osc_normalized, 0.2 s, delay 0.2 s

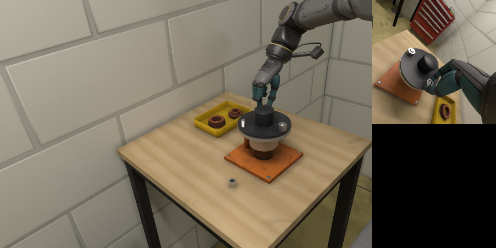R 476 -5 129, -1 0 -100, 16 99 0, 5, tips 12 26 104, 13 52 105, 6 37 57. Base. Camera 67 562 504, 69 -52 -51, -65 -75 -12

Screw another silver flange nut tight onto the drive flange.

[-0.007, -0.006, 0.000, -0.004, 0.002, -0.588, 1.00, 0.005, 0.029, -0.013, 0.001, -0.023, -0.009, 0.000, 0.000, -0.009, 0.000, 0.000, 0.000]
